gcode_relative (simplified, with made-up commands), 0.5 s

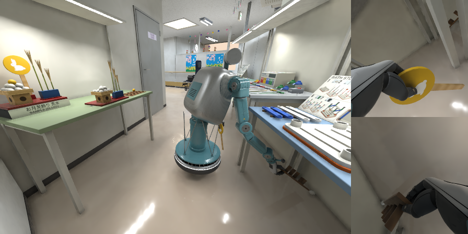R 528 -461 258, 93 -15 -33, -34 -6 -94, 7, tips 15 37 124, 20 59 125, 5 60 124. L 383 191 346, 4 -4 -100, -98 18 -5, 3, tips 16 -37 124, 21 -55 125, 4 -55 126. Base. Camera -485 -1003 1036, 23 90 -37, 97 -26 -1

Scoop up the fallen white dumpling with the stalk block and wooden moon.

T1 G91 G1 X0.1 Y6.4 Z-1.7 A0.6 B-0.3 C-1.8 S0.0
T2 G91 G1 X0.0 Y0.0 Z0.0 A0.0 B0.0 C0.0 S0.0
